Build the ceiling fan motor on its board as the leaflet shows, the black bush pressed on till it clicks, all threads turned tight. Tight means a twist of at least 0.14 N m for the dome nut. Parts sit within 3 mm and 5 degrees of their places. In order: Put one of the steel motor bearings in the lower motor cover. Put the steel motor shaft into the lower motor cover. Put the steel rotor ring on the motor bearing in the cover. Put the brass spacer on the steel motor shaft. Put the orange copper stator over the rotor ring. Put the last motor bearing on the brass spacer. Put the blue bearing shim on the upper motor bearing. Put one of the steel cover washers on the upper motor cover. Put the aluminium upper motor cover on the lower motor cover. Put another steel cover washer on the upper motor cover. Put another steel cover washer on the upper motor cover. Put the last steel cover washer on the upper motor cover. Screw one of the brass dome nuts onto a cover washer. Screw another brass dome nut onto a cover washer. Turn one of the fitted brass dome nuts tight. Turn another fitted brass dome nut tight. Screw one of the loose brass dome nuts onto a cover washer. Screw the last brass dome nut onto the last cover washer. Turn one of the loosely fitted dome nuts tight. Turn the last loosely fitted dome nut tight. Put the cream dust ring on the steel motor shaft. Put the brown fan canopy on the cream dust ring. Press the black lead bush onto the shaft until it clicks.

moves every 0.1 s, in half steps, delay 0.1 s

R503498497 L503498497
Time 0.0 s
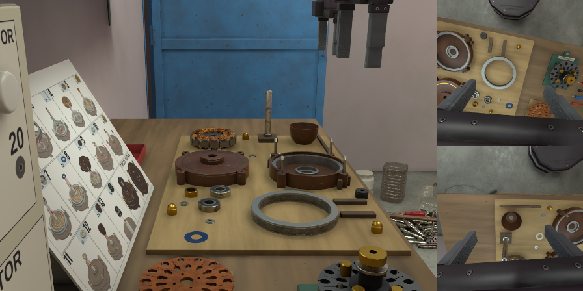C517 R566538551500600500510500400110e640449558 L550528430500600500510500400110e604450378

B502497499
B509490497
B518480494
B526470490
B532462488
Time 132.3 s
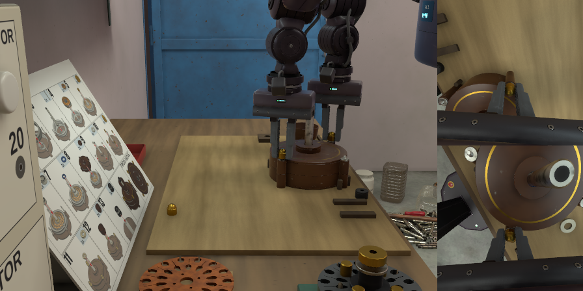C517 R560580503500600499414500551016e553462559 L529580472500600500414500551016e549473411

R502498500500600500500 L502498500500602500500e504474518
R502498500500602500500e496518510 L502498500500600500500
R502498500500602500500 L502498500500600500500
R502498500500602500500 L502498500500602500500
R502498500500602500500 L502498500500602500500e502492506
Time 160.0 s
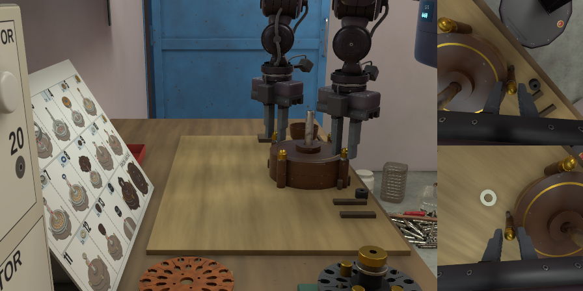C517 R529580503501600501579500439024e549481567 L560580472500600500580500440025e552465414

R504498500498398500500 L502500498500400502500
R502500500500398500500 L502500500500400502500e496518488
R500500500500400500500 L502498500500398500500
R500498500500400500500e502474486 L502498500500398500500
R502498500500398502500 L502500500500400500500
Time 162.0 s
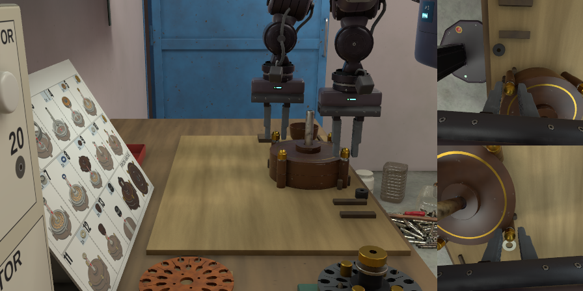C517 R529580503500600500401500488024e551465559 L560580472500600500401500488025e549481406

R502498500500400500500 L502498500500398500500
R502498500500400500500 L502498500500398500500
R502498500500402500485 L504500500500404500485e500516498
R502498500500420500500 L502500500500420500500
R502498502500444500500 L502498500500442500500
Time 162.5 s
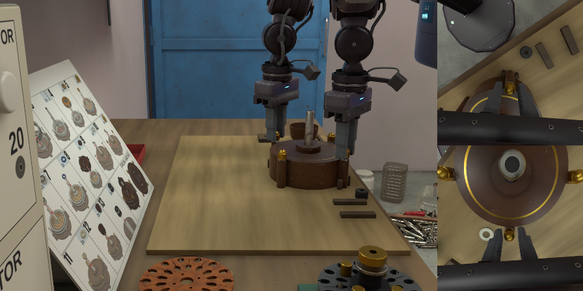C517 R529579503500600500448500414024e553462556 L560580472500600500449500414025e549484405

R504500500500470500500 L502498500500470500500
R502500498
hold
hold
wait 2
R502500500500522500500 L500500500500522502500
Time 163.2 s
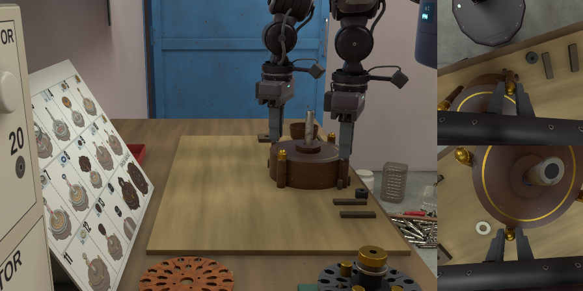C517 R529579503500600500460500408016e553461555 L560579472501600500460500408017e549485405

R502500500500546500500 L500500500500546502500
R502500500500572500500 L500500500500572500500e500484506
R502500498500592500500 L500500500500592500500
R502500498498600500500 L500500500500600502500
R502500498498600500500 L500500500500602502500e500482508
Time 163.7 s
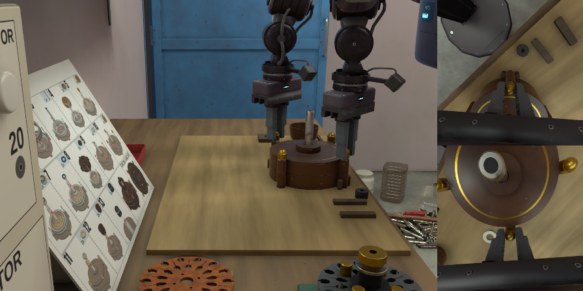C517 R529579503500600500414500449016e551466560 L560579472500600500415501448016e549481406

R502500498500600500500 L500500500500602500500
R502500498500602500500 L500500500500602500500
R502500498500602500500 L500500500500602502500e502476512
R502500498500602500500 L500500500500602502500
R502500498500602500500e496524510 L500500500500604500500
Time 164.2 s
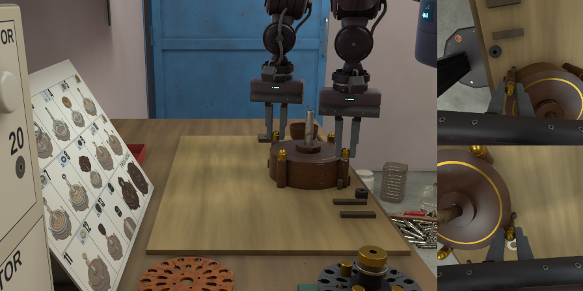C517 R529579503500600500410500543016e550474565 L560580472500600500409500542016e550475408

R502500498500600500500 L500500500500602500500
R502500498500600502500 L500500500500602502500
R502500498500602502500 L500500500502604502500e504480508
R502500498500602500500 L500500500502602500500
R502500498500602500500 L500500500500602500500
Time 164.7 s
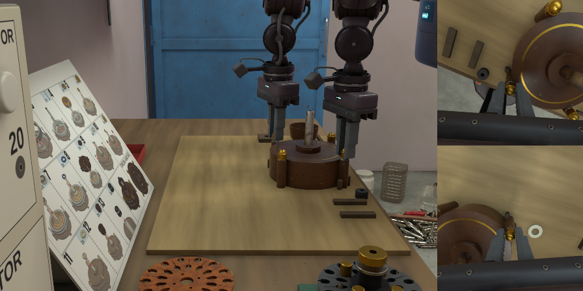C517 R529580503500600500485500599016e549481567 L560580472500600500484500599016e550470411

R502500498500602500500e498514502 L500500500500602500500e504478514
R502500500500600500500e500494498 L500500500500602500500
R502500498500600500500 L500500500500602502500
R502500498500602500500e498498494 L500500500502604500500
R502500498500602500500e500494500 L500500500500602500500
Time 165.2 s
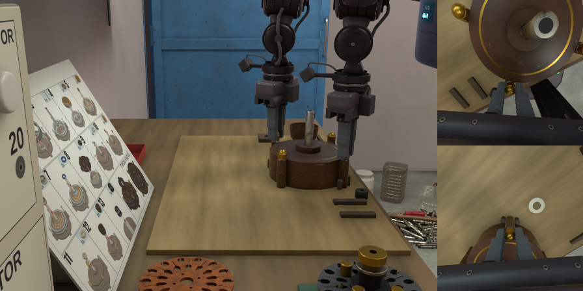C517 R529580503500600501566500575016e549483568 L560580472500600500566500575016e552465414

R502500498500600500500e500504502 L500500500500600500500
R502500498500602500500e500500502 L500500502500602500500
R502500498500602500500 L500500502502602500500
R502500498500600500500e500498498 L500500502502602500500e508476518
R502500498500600500500e500494500 L500500502500602500500
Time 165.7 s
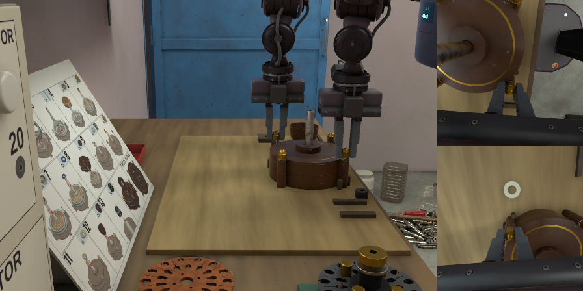C517 R529580503500600501597500477016e549482568 L560580472501600500597499477016e554458419

R502500498500602500500e500504504 L500500502500602500500
R502500498500598500510e500498502 L500500500502596500510
R502500498500580500507 L500500500502578500508
R502500498500554500500 L500500500500554502500
R502500498500508500500 L500500500500510502500
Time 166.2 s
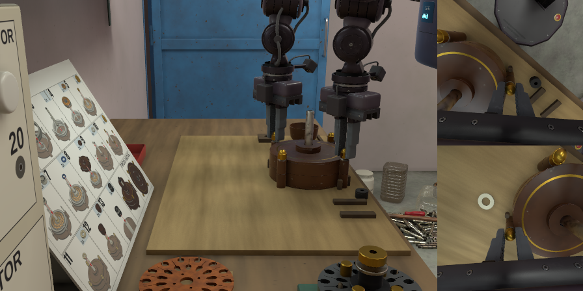C517 R529580503501600500550500414016e549482568 L560580472501600500551500414016e556453423

R500500502500464502500 L502500500500464500500
R502498500500430502500e500482492 L504498500500430500500
R504498500500408500500 L504498500500408500500
R502498500500400500500e500476486 L504500500500400500500
R502498500500400500500 L502500500500400500500
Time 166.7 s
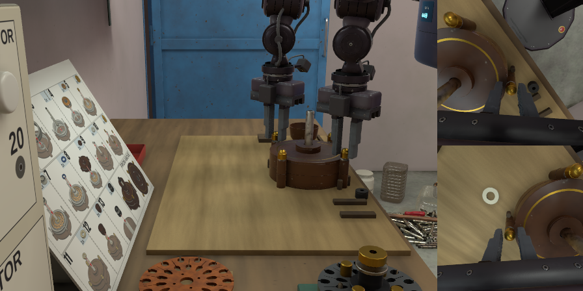C517 R529580503500600500585500447023e549478566 L560580472500600500585500448024e554457420

R502498500500400500500 L502500500500398500500e494520484
R502498500500400500500e502474484 L502500500500398502500
R502498500500398500500 L502498500500400502500
R502498500500398500500 L502498500500400500500
R502500500500398500500e504476484 L502500498500398500500
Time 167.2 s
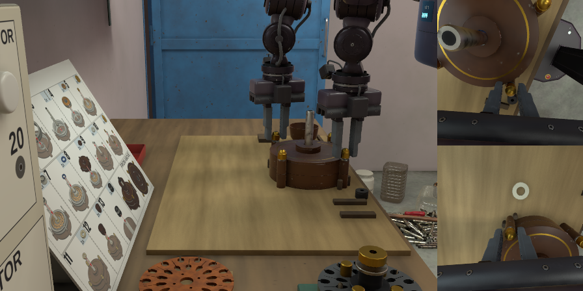C517 R529580503500600500595500532023e550472563 L560580472500600500595500532024e552462416

R502498500500400500500 L502500500500398500500
R502498500500400500500 L502498500500400500500e496518488
R502498500500398500500 L502498500500400500500
R502498500500398500500e500494494 L502500500500398500500
R502498500498400500500e498506504 L502500500500398500500
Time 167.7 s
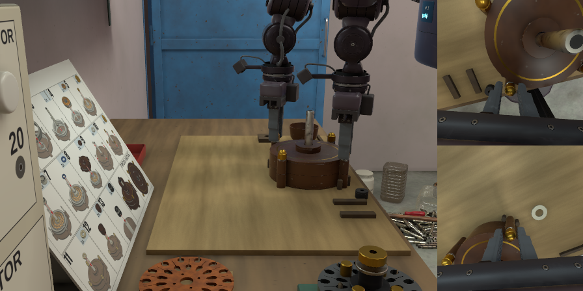C517 R529580503500600501516499599023e551466559 L560580472500600500517499599024e551469411

R502500500498400500500e500502502 L502500500498398500500
R502500500500400500500e498508502 L502500502498400500500
R502498500500398502500 L502498500500400502500
R502498500500398502500e498502500 L504498500500398502500
R502498500500398500500 L504500500500398500500
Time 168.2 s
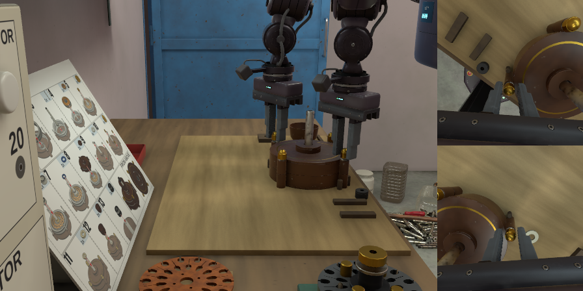C517 R529580503499600500427500569023e551466560 L560580472500600500427500569024e550475409

R502500500500400498500e498506500 L502500500500400500500e498518492
R502500500500400500500 L502500500500400500500
R502498502500398500500e498504500 L502498500500398500500
R502498500500398500500 L502498500500398500500
R502500500500400500500e498504500 L502500500500400500500e500516494
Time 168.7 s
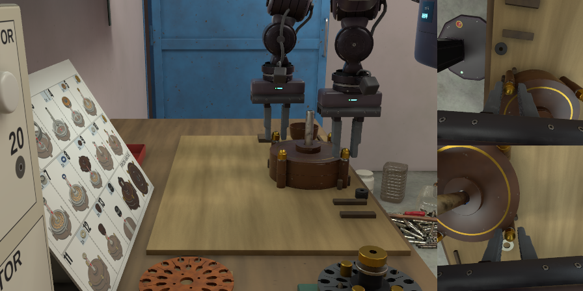C517 R529580503500600500401500488023e551466560 L560580472500600500401500488024e549480407

R502498500500398500500 L502500500500398500500
R502498500500402500486 L502498500500402500485
R502498500500420500500 L502498500500420500500
R504500500500444500500 L502500500500444500500e500506498
R502498502500470500500 L502500502500470500500
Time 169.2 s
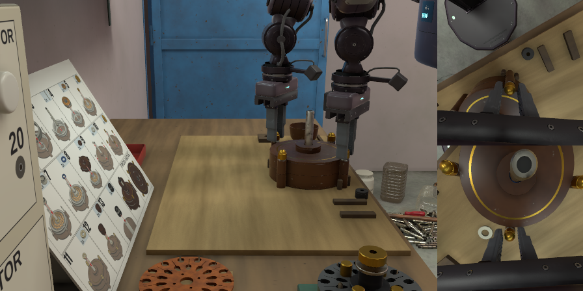C517 R529580503500600500453500412023e552462557 L560580472500600500453500412017e549485405

hold
hold
hold
hold
R500498500500522500500 L502500500500522500500
R500498500500548500500 L502500500500546500500
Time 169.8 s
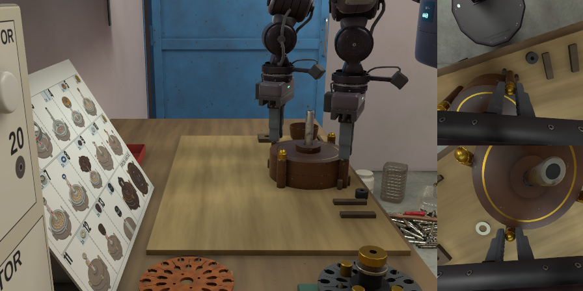C517 R530580503500600500458500409017e552462557 L560580472501600500458500409017e549484405

R500498500500572500500 L502500500500572500500
R500498500500592502500 L502500500500592500500e500482504
R500498500500600502500 L502500500500600500500
R502498500500600500500 L500500500500602500500
R502498500500602500500 L500500500500602500500e502480508
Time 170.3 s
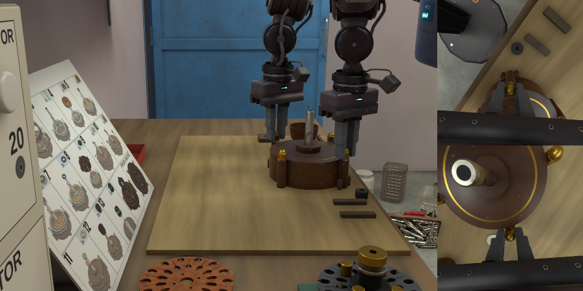C517 R529580503500600500406500466017e551469562 L560580472500600500406500466017e549481406

R502498500500602500500 L500500500500600500500
R502498500500600500500 L500500500500600502500
R502498500500600500500 L500500500500602502500e500480504
R502498500500602500500 L500500500500602500500
R502498500500602500500 L500500500500600500500
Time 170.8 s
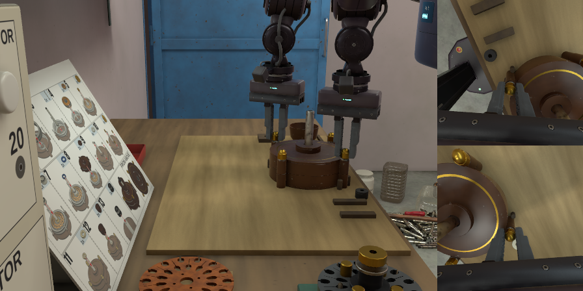C517 R529580503500600500414500551017e550475565 L560580472500600500414500551017e550476408

R502498500500602500500e498520506 L500500500500602500500e504476510
R502498500500600500500 L500500500500602502500
R502498500500600500500 L500500500502600502500
R502498500500602500500e498516502 L500500500502600500500
R502498500500602500500e498500492 L500500500500602500500
